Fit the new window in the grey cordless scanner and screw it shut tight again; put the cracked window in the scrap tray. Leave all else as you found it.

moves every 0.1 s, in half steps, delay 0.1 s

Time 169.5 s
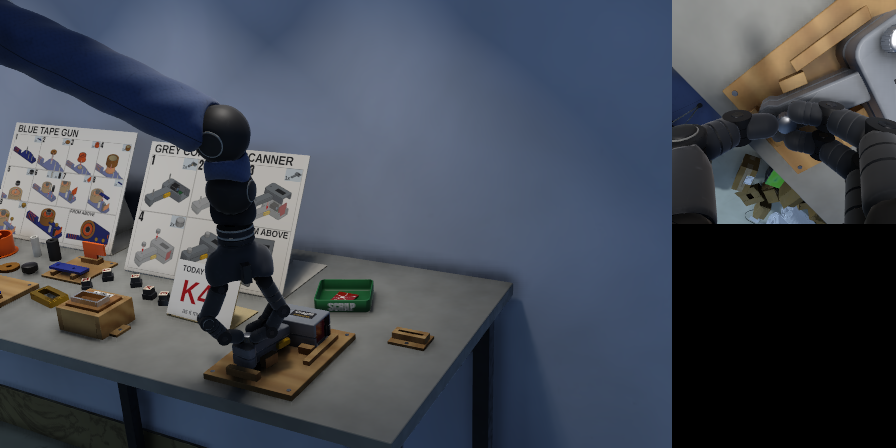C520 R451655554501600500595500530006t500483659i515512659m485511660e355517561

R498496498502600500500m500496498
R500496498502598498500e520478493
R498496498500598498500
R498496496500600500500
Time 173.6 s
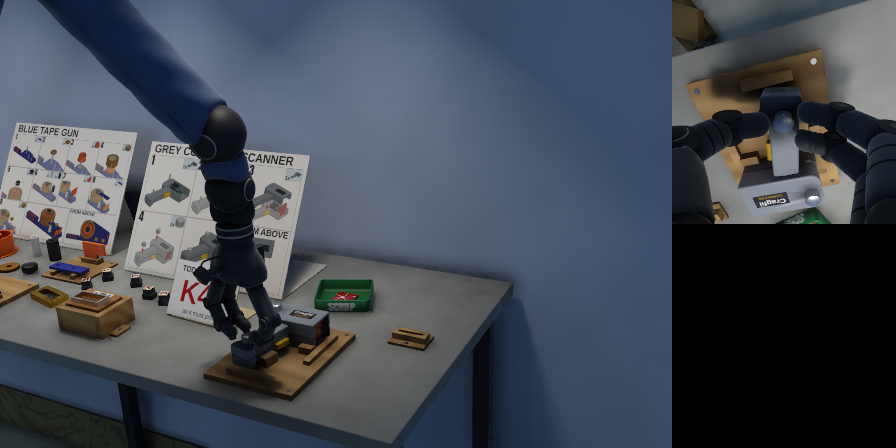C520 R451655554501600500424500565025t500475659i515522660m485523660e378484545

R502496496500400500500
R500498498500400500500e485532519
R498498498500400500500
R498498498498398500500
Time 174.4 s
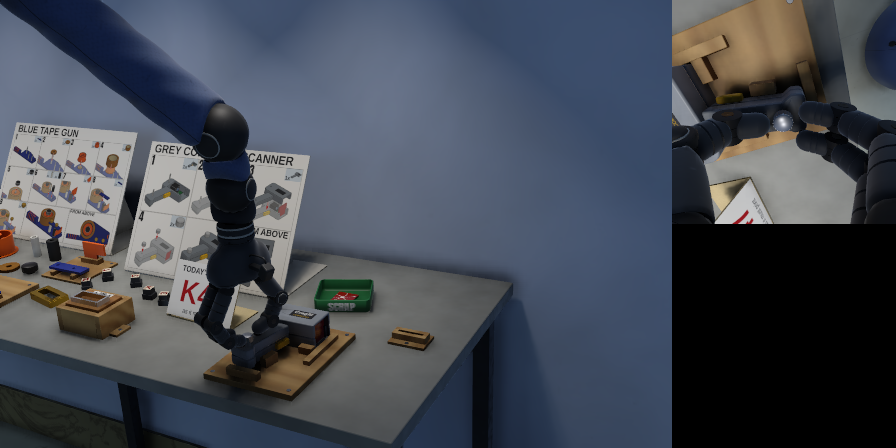C520 R451655555500600500429500430025t500475659i515523660m485523660e369494552

R498496498500398500500
R498496498500398500500e487532517
R500498496500400500500
R500498496500400500500e491530515
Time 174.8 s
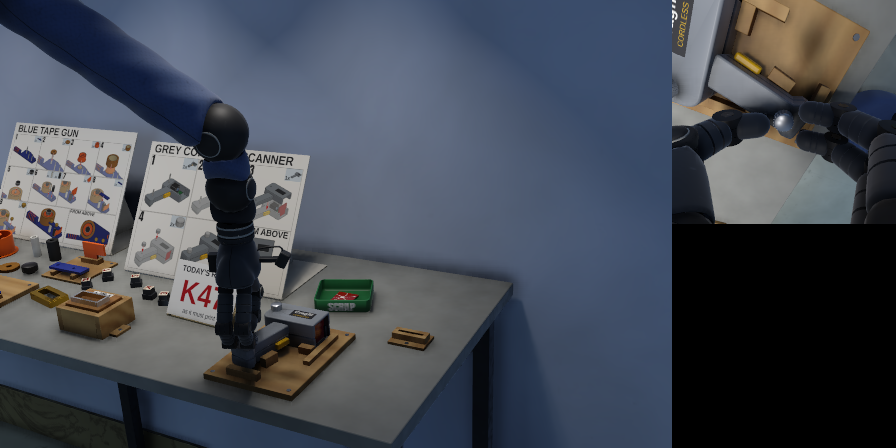C520 R451655555500600499496499400025t500475659i515523660m485523660e364500554

R500498498498400500500
R498496498498398500500
R498496498500400500500e491532513
R498498498500398502500
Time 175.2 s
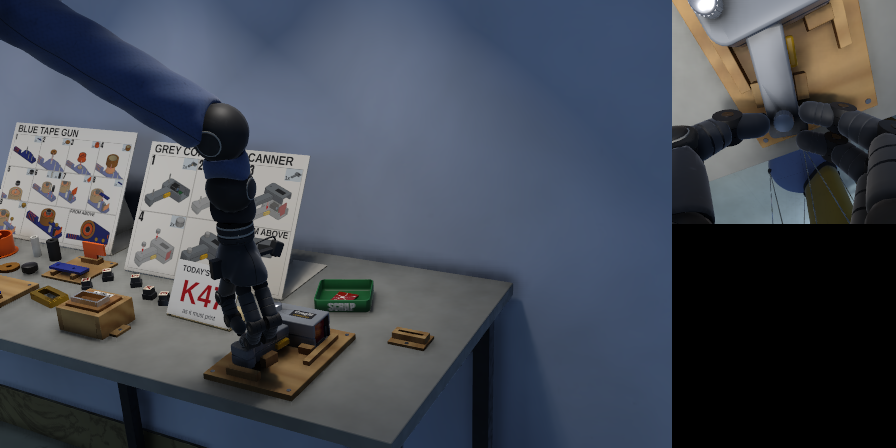C520 R451655555501600499564498423025t500475659i515523660m485523660e359507557

R500498498500398502500e495528512
R500498498500398500500
R498496498500402500500e493528510
R498496496500404500500
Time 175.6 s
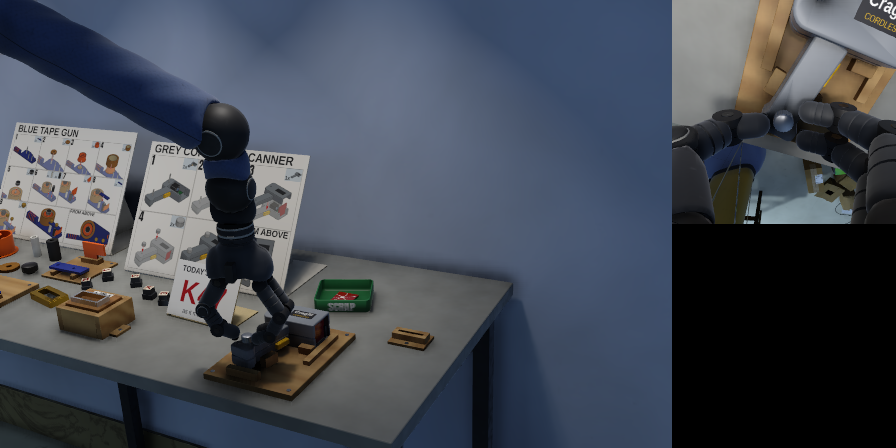C520 R451655555501600499599499488025t500475659i515523660m485523660e356512559

R500498496500404500500
R498500498500404500500e497530510
R498500498500414500500
R500500498500436500500
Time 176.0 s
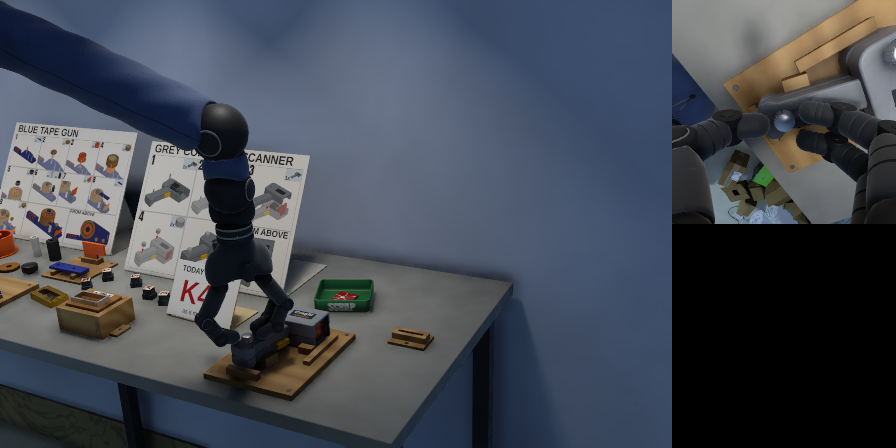C520 R451655555501600500583499556025t500475659i515523660m485523660e353518561

R500500498500460500500
hold
R498498496
R498498496500500500500
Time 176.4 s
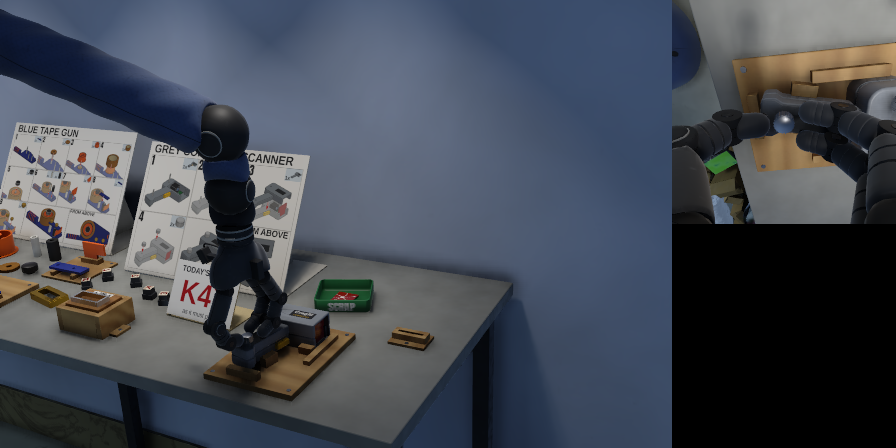C520 R451655555501600500560499580025t500475659i515523660m485523660e352521562

hold
hold
Rt500506500i500495500m500495500
R500498500500502500500
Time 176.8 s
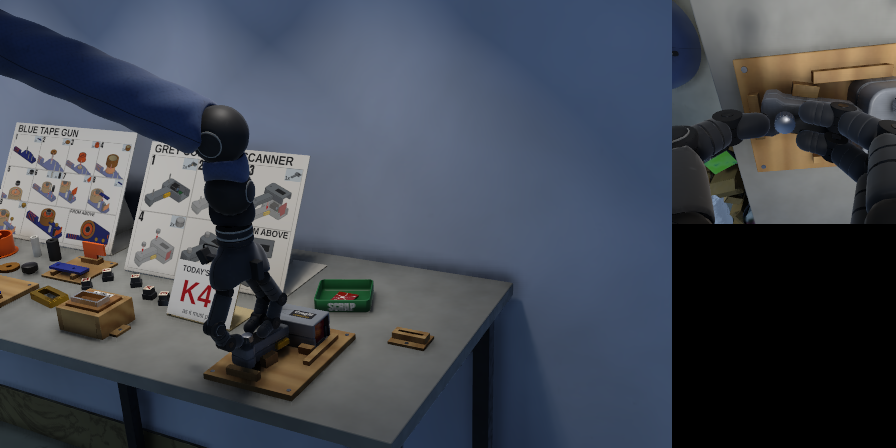C520 R451656555501600500560499580025t500475659i515523660m485523660e352521562

Ri500495500m500495500
R498498498500502500500t500503500i500495500m500495500
R498498498t500498500i500495500m500495500
Ri500495500m500495500
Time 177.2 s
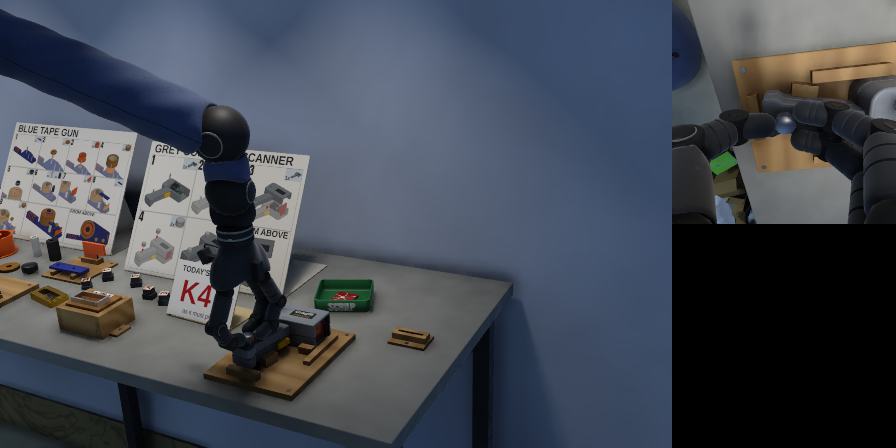C520 R451656555501600500561499579013t500481659i515516660m485517660e353521562

R500496498500502500500i500495500m500495500
Ri500495500m500495500
R498496498502502500500i500499500m500495500
R498498498502504500500i500501500m500495500
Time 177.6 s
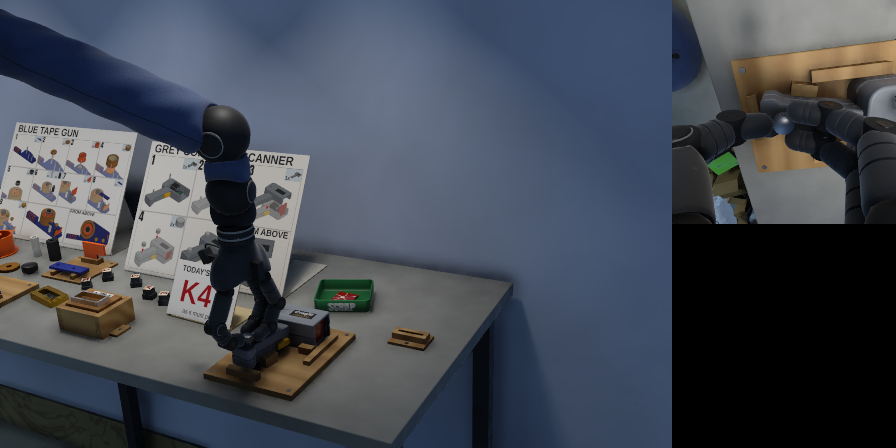C520 R451656555501600500562500578010t500478659i515511660m485511660e353521562

R498498498500514500500t500504499i500499499m500499499
R498498498500528500500t500506498i500497498m500498498e512492499
R498496498502556500500i500496498
R498496498502582500500t500505498i500496499m500497498
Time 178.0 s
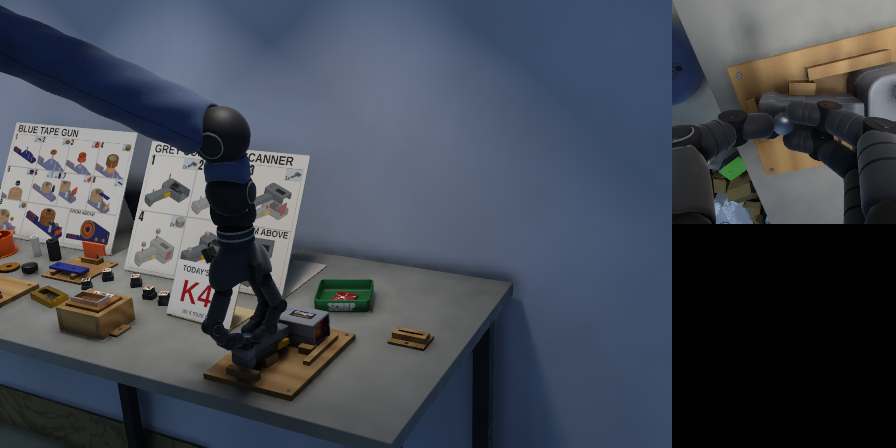C520 R451656555501600500574499568008t500480658i515511660m485510660e353520562

R498496498502596500500e516480495
R498496498502600500500t500505498i500496499m500496498
R498496498500598500500i500496498e520478493
R498496498500598500500i500495498
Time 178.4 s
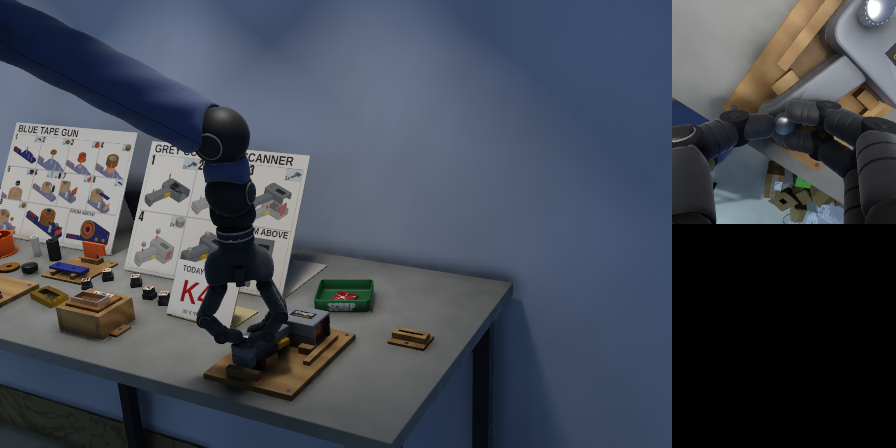C520 R451656555501600501600499505006t500481658i515510660m485510660e356515560

R500496498502598500500
R498496498502598500500m500496498e520478493
R498496498502598500500
R498496496502596500500e520478493
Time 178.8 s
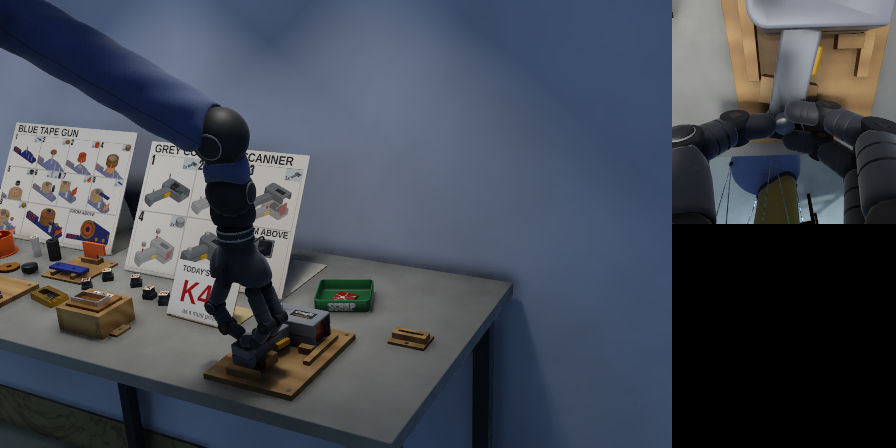C520 R451656555501600501578500438006t500481658i515510660m485510660e359509558

R498496496500598500500
R498496498500598500500e522478493
R498496498502598500500
R498494498502598500500
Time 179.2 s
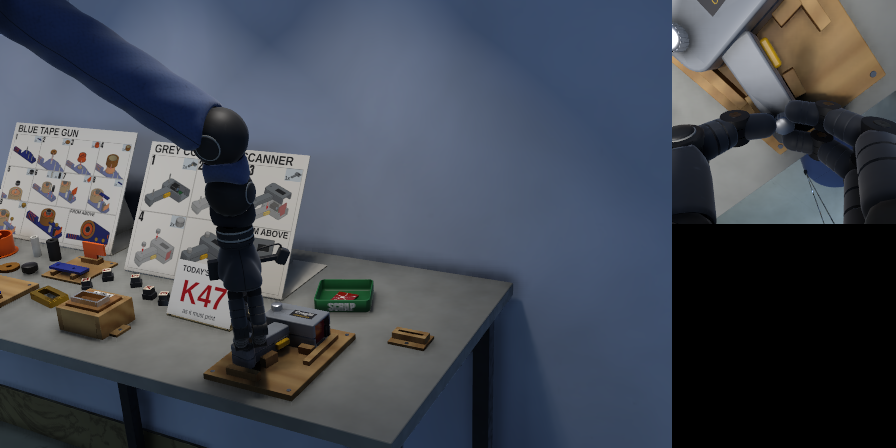C520 R451656555501600500518500402006t500481659i515510660m485510660e362504556

R498496498502598500500e522484493
R498496498502598500500
R498496498502598500500e525480490
R498496498500598500500
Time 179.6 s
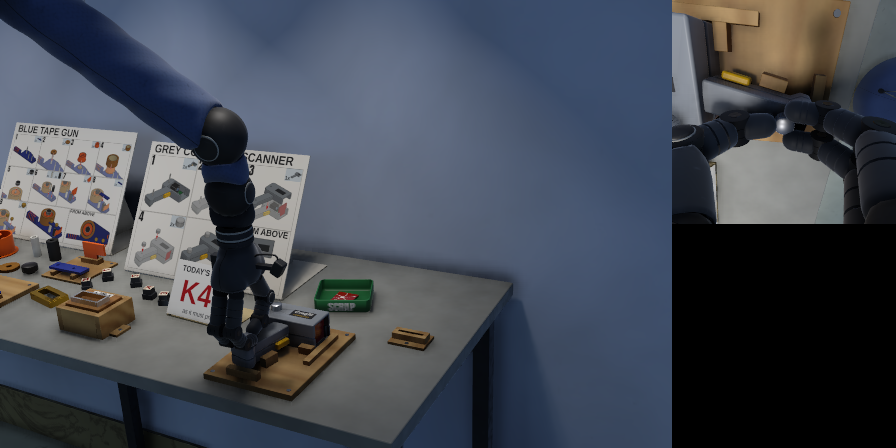C520 R451656555501600501448502415006t500481659i515510660m485510660e366498554

R498496498500598500500e527478488
R498496498502598500500
R498496498502598500500
R498496498502598500500e527482490
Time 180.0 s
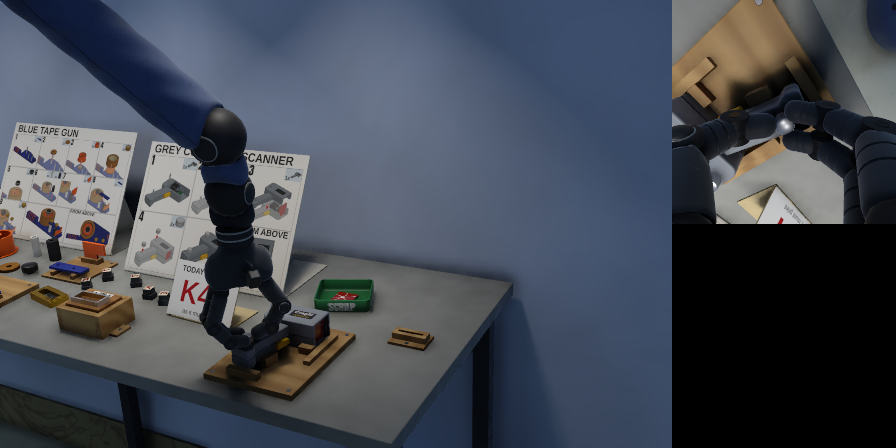C520 R451656555501600501405502470006t500481659i515510660m485510660e370493551

R498496498500598500500
R498496498500596500500e531480488
R498496498502600500500
R498496498502602500500
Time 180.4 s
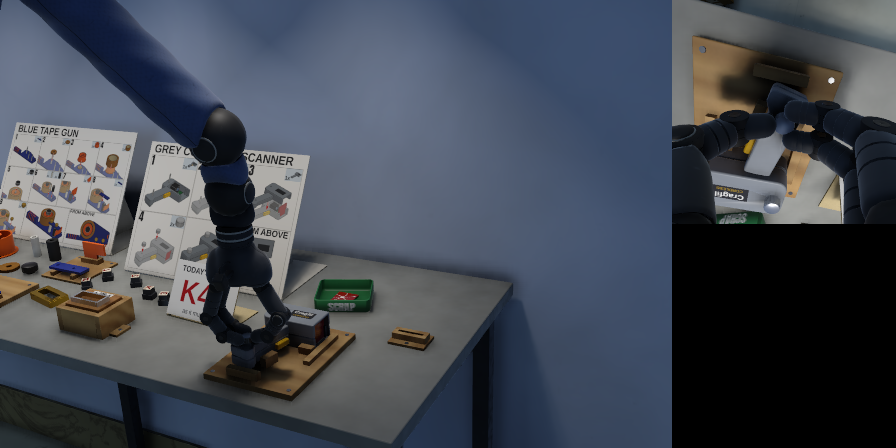C520 R451656555502600500409502540006t500481659i515509660m485509660e375488548

R498494500502602500500e535482486
R498496500502600500500
R498496498502602500500
R498496498502600500500e537484484
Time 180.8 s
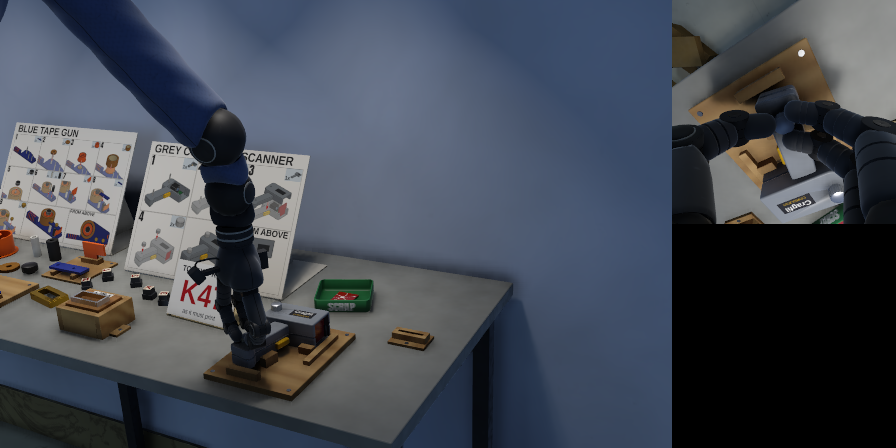C520 R451656555502600500460500592006t500481659i515509660m485510660e382482544

R498496498502580500500
R498494498500542500500
R498496498500514500500
Ri500497498m500497499
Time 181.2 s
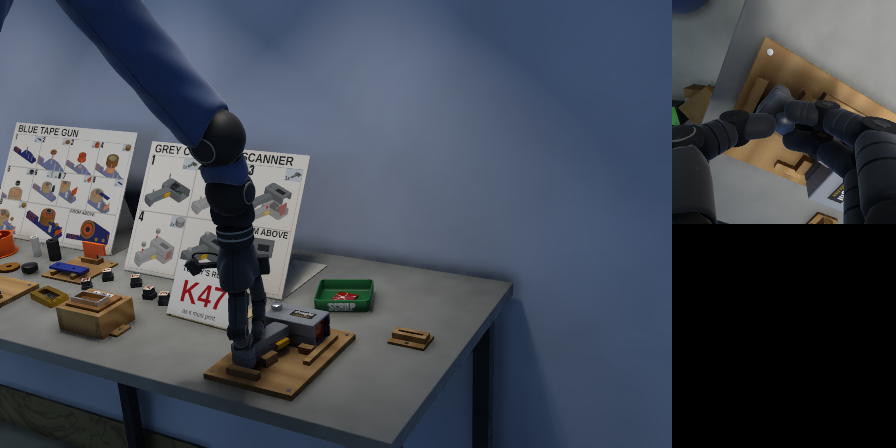C520 R451656555501600500506500600006t500481659i515509660m485510660e386479541

Rt500504498m500498499
R498496498500498500500t500502499i500499499m500499499
Rt500501500i500499500m500499500
R498494498500496500500t500499500i500501500m500501500
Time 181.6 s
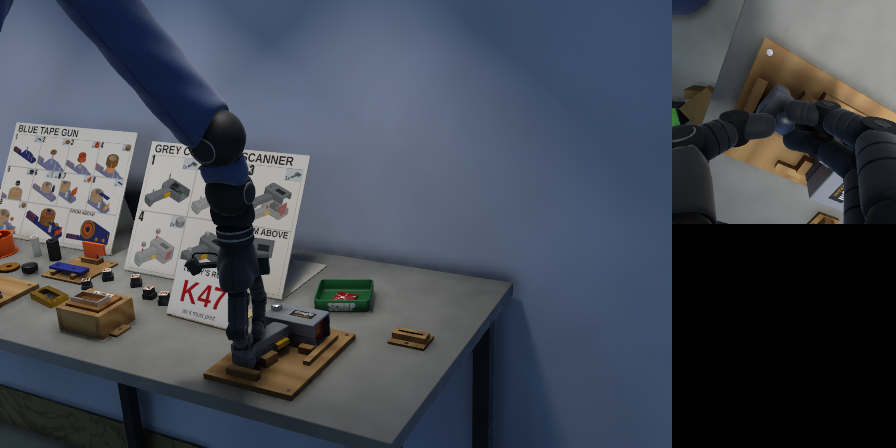C520 R451656555501600500506500600007t500481659i515510660m485510660e387479541

R498492498500488500500t500497500i500502500m500502500
R498492498500468500500t500496499i500504499m500504499
R500494498500436500500t500493500i500511499m500510499
R500496498500410500500t500494500i500512500m500514499e481524521
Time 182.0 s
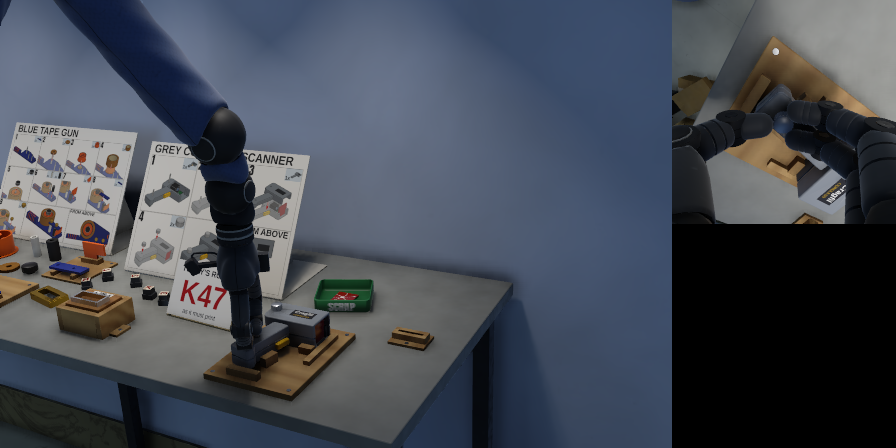C520 R451655555501600500489500599013t500477659i515513660m485513660e385479541

R500496498498400500500t500498500i500509500m500509500
R498496498498398500500t500501499e477528521
R498498496500398500500t500502500i500501500
R500498496500398500500
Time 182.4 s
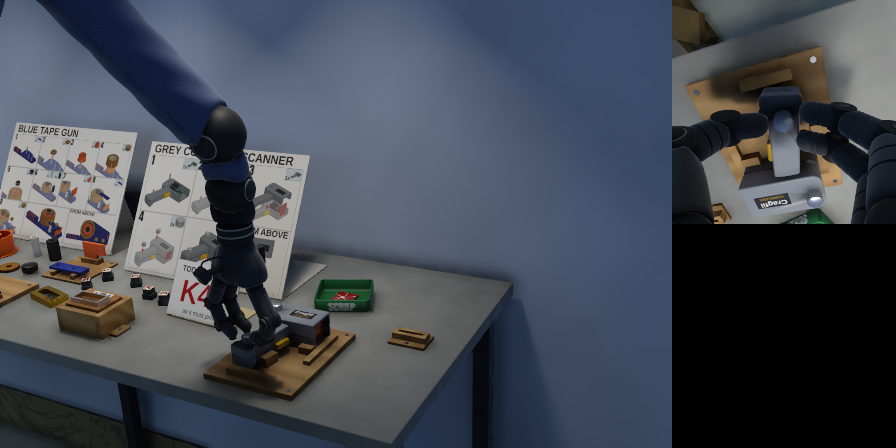C520 R451655555501600500425501566026t500474658i515523660m485523660e379484545

R500496498498400500500e479530521
R498496498498400500500
R498498496500400500500
R498498496500400500500e483532519
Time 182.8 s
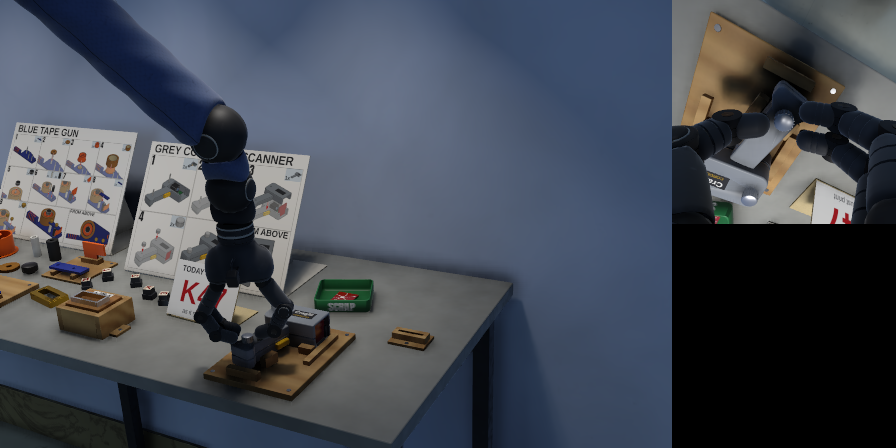C520 R451655555501600499400501498026t500475659i515523660m485523660e374489548

R498496498500400500500
R500496498498398500500e483532519
R500498498498398500500
R498498498500400500500e485532517
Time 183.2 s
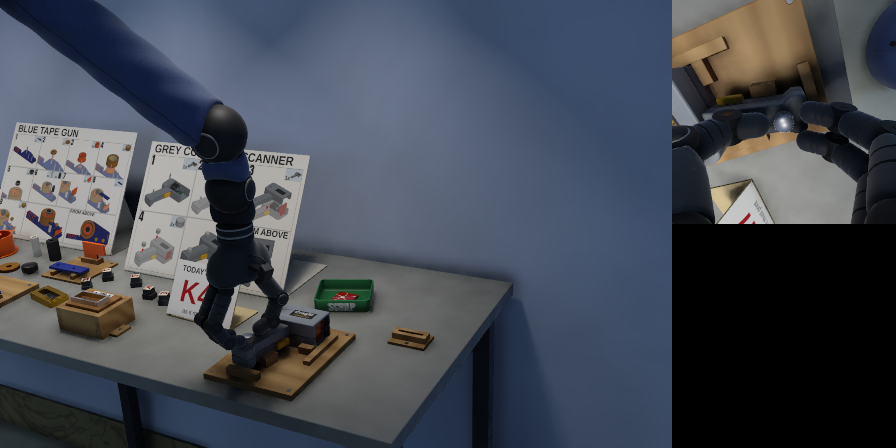C520 R451655555501600499428500431026t500475659i515523660m485523660e368495552

R498498496500400500500
R498496498500400500500e487530515
R500496498500398500500
R500496498498398500500e489530515
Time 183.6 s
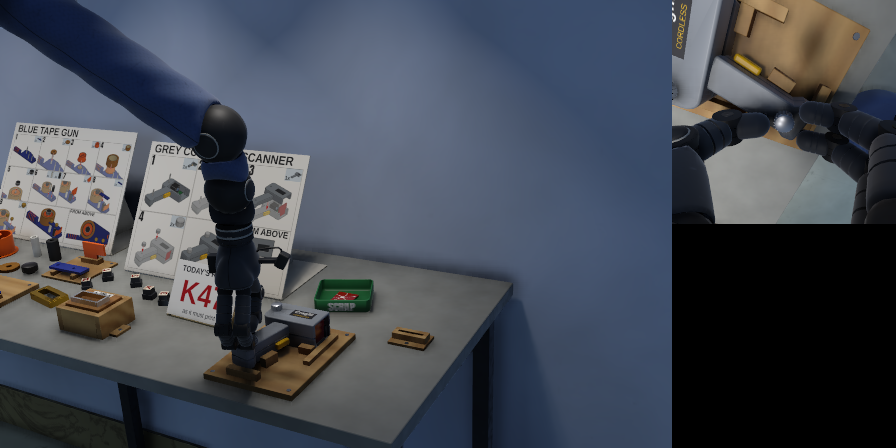C520 R451655555501600500494500400026t500475659i515523660m485523660e363500554

R498498496498400500500
R500498496500402500500
R498498498500402500500e491530513
R500496498500400500500
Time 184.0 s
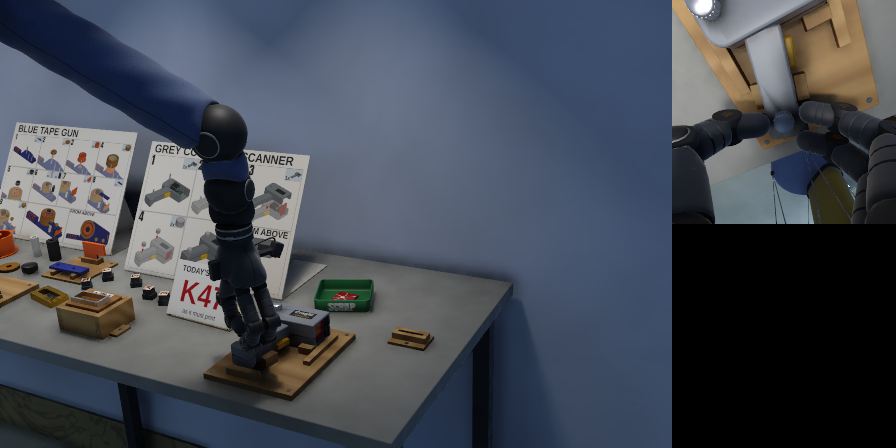C520 R451655555502600500562499422026t500475659i515523660m485523660e359506557

R498496498498400500500e493526510
R498498498498400500500
R498498498498400500500
R500496496500400500500e495532512
